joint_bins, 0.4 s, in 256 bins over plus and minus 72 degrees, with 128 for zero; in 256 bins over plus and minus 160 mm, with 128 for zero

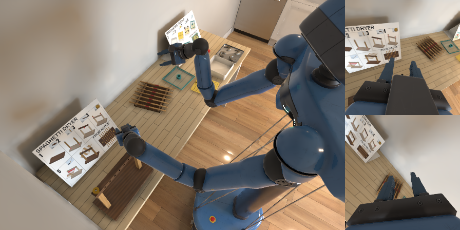R joints 6 34 131 0 -110 126, 612 -265 520, 82 -9 -57, 40 -63 67, 44. L joints 0 29 96 36 -82 -36, 699 86 357, 57 -59 -57, -72 -69 0, 44. Torso joints 815. Base. Camera 358 567 1234, 13 -58 -81, -96 -26 4

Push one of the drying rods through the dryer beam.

127 128 128 127 127 128 119 129 128 128 129 128 128 119 128 116 89 128
